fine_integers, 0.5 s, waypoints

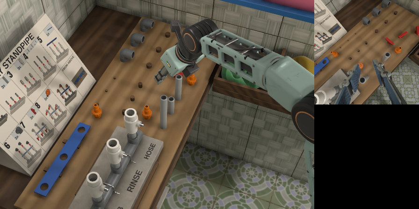R 612 -124 228, 45 -12 -88, -25 -97 1, 38. Base. Camera 83 552 1156, 40 -48 -78, -77 -64 0
61244,-12362,22834,29600,-3685,7391,3834,0,0,0

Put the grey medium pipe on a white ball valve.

61871,-21687,17029,30737,411,6979,3834,-7,-18,0
